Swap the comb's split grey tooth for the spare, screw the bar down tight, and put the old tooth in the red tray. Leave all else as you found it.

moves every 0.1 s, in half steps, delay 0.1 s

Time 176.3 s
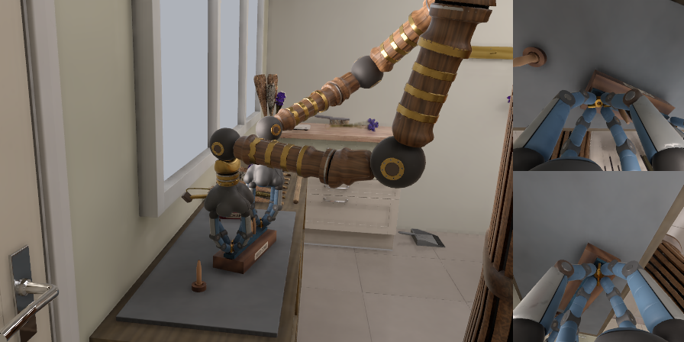C514 R507621584495599489574496433019t500480679i519500679m500520679r481500678e594506636 L486620535504599511428495569019t500520679i519500679m500481678r481500679e574548475

R498502494514520492500 L503504500486520508500
R500502493515518494500 L503504500484518509500
R502502496514514495500 L503502500487516506500
hold
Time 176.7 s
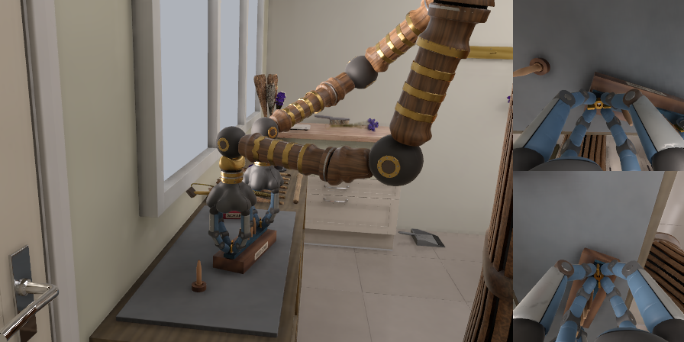C514 R507622583499600500565500424019t500480679i519500679m500520679r481500678e589507631 L486621535500600500438500579019t500520679i519500679m500481678r480500679e574548478

R502498499502502499500
hold
Rt500505500i496500500m500495499r504500500 Lt500495500i495500500m500504501
hold
Ri496500500m500498499r504500500 Lt500500499i499500500m500501500r502500500
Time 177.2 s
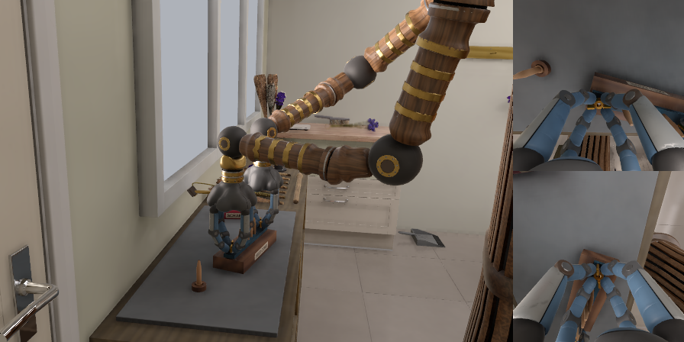C514 R507622583500600500564501423018t500481679i519500679m500519679r481500678e588507631 L486621535500600500439500579018t500519679i519500679m500481679r480500679e574548478

Rt500503497i494500496m500493496r505500496 Lt500497497i494501496m500506495r509500496
Rt500507494i488500492m500486492r512500492 Lt500493495i489500493m500512492r514500493
Rt500511492i483500489m500481489r517500489 Lt500492496i489500493
R500496497t500510494m500483490r516500491 L503494498m500510495
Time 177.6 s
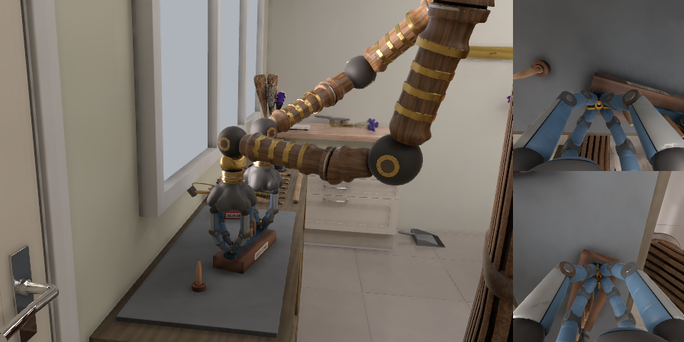C514 R507622583500600500564500423015t500483678i517500678m500518679r483500678e588507631 L486621535500600500439500579015t500518678i516500678m500483678r482500679e574548478

R502492499i485500491 L503490498
R502488499r515500492e492490503 L500488497i491500495
R503486498 L500488497r512501493
R502488496 L502490499
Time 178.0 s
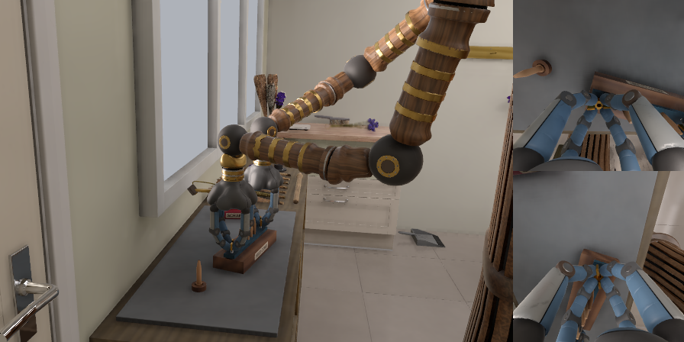C514 R507620583500600500564501423013t500484677i517500678m500517678r483500677e588506632 L486620535500600500439500579015t500518678i516500678m500483678r482500679e574548478

hold
hold
L502498499
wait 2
R505486507 L503488490
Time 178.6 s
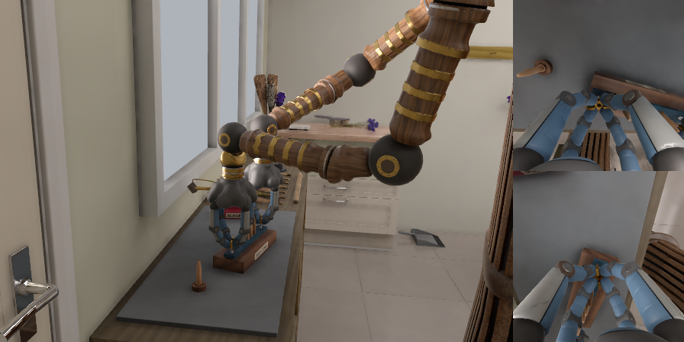C514 R507619583500600500564500423013t500483677i517500678m500517678r483500678e588505632 L486619535500600500439500579015t500518678i516500678m500483678r482500678e574548478

R508476519 L506480477
R520482547 L513484445
R534494574 L519496416
R540506589 L522508402t500492495i490500494m500510494r512501493
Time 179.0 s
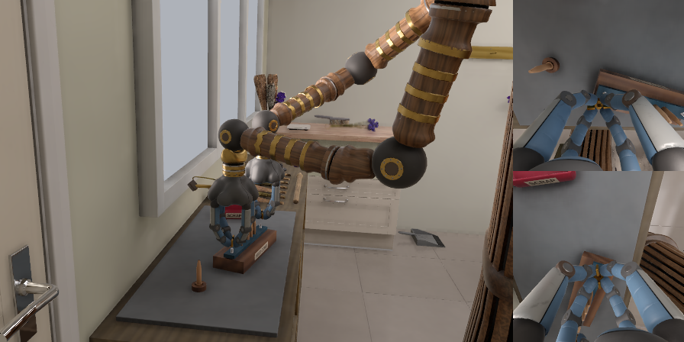C514 R510616591500600501564501423013t500483677i517500678m500517678r483500678e594503639 L487616527500600500439500579015t500518678i516500678m500483678r482500678e578550469

R538520586499500498500 L519518406t500491495i488500493m500512493r514501492
R528542564e523506508 L514542429t500492495i490500494m500510494r512501493
R515562536e504518488 L507562461t500493496i491500495m500509495r511501494
R506562513 L503560483
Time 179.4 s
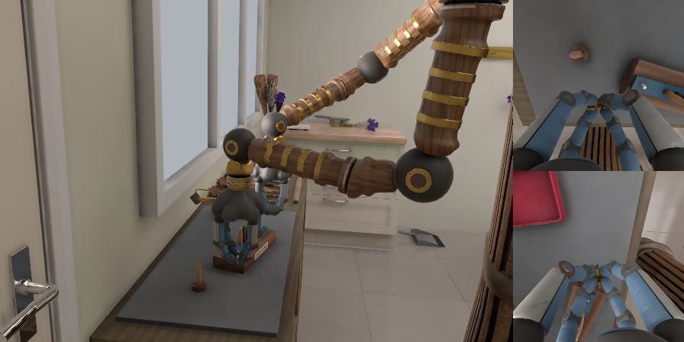C514 R517623607500600500564500423013t500483677i517500678m500517678r483500678e601504642 L491623510500600500439500579014t500517678i516500678m500483678r483500678e583552459

R501548502 L501548494t500492496i489501494m500511494r513501493
R500532497 L502532499t500490495i487501493m500513493r515501492
R502520496t500507497i488500494m499488494r511501494 L503520498t500492496i490500495m500510495r512501494
R503508498t500502499i496500498m500496498r504500498 L503510498t500497498i497500498m500503498r504500498
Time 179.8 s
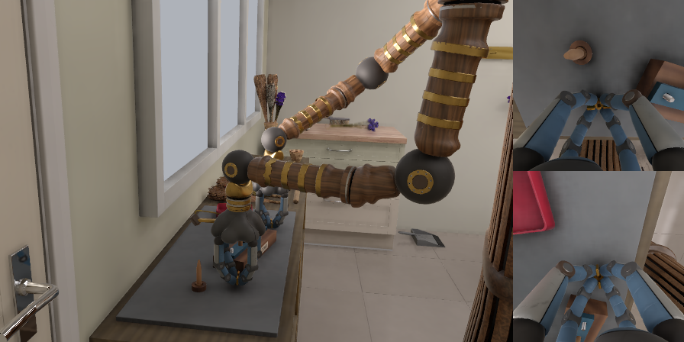C514 R517633608501600500564499423013t500483677i517500678m500517678r483500678e600508638 L491633509500600500439500579014t500517678i516500678m500484677r483500678e583552459

Rt500499500i501500500m500501500r499500500 Lt500501500i501500500m500499500r499500500
Ri501500500m500501500r499500500 Lt500502500i501500500m500499500r499500500
R500500497t500498499i502500499m500502499r498500499 Lt500502500i502500500m500498500r498500500
Rt500498499i502500499m500502499r498500499 Lt500502500i502500500m500498500r498500500
